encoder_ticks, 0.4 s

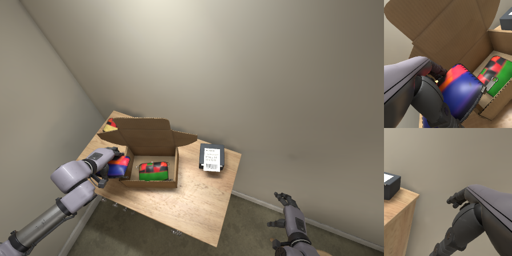R joints -17 5 109 21 -38 3, 438 -242 974, 29 30 -91, 96 -8 28, 96, tips 15 -12 123, 26 105 124, 5 106 125, -16 106 122, -40 102 103. L joints -31 43 122 14 -51 35, 361 419 1032, 2 3 -100, -100 -10 -2, 96, tips 13 13 122, 26 -105 125, 5 -94 127, -15 -94 124, -36 -86 110. Torso joints 746. Base. Camera 224 24 1765, 49 18 -85, 35 -94 0
1857,2104,3293,2283,1614,2077,96,15,-12,123,26,105,124,5,106,125,-16,106,122,-40,102,103,1696,2542,3433,2206,1466,2451,96,13,13,122,26,-105,125,5,-94,127,-15,-94,124,-36,-86,110,746,0,0,2048

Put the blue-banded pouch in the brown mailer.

1857,2105,3293,2285,1614,2076,96,15,-12,123,26,105,124,5,106,125,-16,106,122,-40,102,103,1890,2151,3407,1991,1281,2231,82,13,1,125,26,-103,125,5,-90,126,-14,-88,124,-37,-89,109,747,0,0,2048
